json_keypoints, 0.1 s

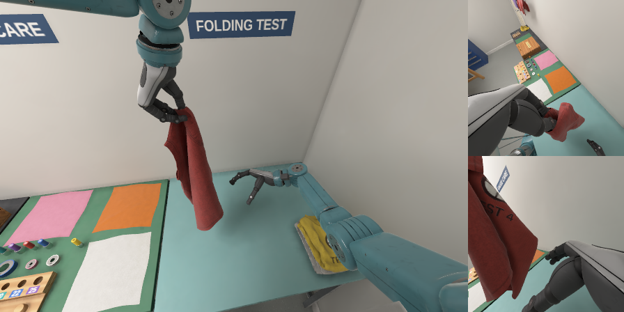R 509 -113 216, -33 80 -50, 91 40 4, 94, tips 15 -8 124, 21 101 125, 4 101 125. L 483 43 567, 26 -41 -87, 2 -90 43, 0, tips 20 -39 125, 21 -52 126, 5 -39 121. Base. Head -10 42. Camera 103 -15 772, 73 -13 -67, -18 -98 0
{"right": {"points": [549.2, -209.6, 275.6, 457.0, -136.6, 213.8, 561.4, -90.3, 218.3], "thumb": [15.1, -8.1, 124.3], "index": [21.2, 101.2, 125.1], "middle": [3.9, 101.1, 125.5]}, "left": {"points": [452.3, 92.7, 672.1, 483.2, 33.9, 571.7, 482.7, 51.9, 563.0], "thumb": [20.0, -38.6, 124.9], "index": [21.5, -51.5, 126.0], "middle": [5.0, -38.8, 120.6]}, "base": [0.0, 0.0, 0.000], "head": [-0.176, 0.733]}

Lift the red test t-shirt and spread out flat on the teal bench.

{"right": {"points": [546.8, -189.1, 274.2, 449.6, -119.2, 216.5, 551.8, -68.6, 218.4], "thumb": [15.2, -8.1, 124.5], "index": [21.1, 101.2, 125.1], "middle": [4.0, 101.3, 125.5]}, "left": {"points": [452.2, 92.7, 672.3, 483.1, 33.9, 571.9, 482.7, 51.9, 563.2], "thumb": [20.6, -79.0, 101.9], "index": [17.4, -21.1, 108.9], "middle": [5.1, -33.6, 117.5]}}
